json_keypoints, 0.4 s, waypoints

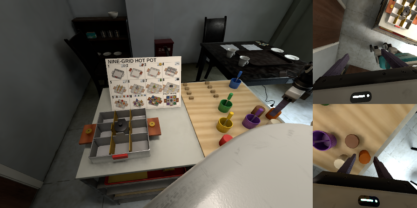R 147 -844 68, 1 -6 -100, 0 -100 6, 70. L 302 321 497, 0 0 -100, 0 -100 0, 128. Base. Head -34 45. Camera 138 -47 572, 59 -40 -70, -57 -82 0
{"right": {"points": [146.2, -836.8, 187.8, 147.5, -799.2, 65.2, 147.2, -889.2, 70.8]}, "left": {"points": [301.8, 321.4, 616.8, 301.9, 247.3, 496.8, 301.8, 395.3, 496.7]}, "base": [0.0, 0.0, 0.000], "head": [-0.602, 0.781]}

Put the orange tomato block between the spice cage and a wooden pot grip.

{"right": {"points": [145.9, -837.4, 185.5, 147.1, -818.5, 64.0, 147.0, -871.5, 67.4]}, "left": {"points": [301.3, 321.7, 616.8, 301.5, 247.6, 496.8, 301.3, 395.6, 496.7]}, "head": [-0.600, 0.780]}
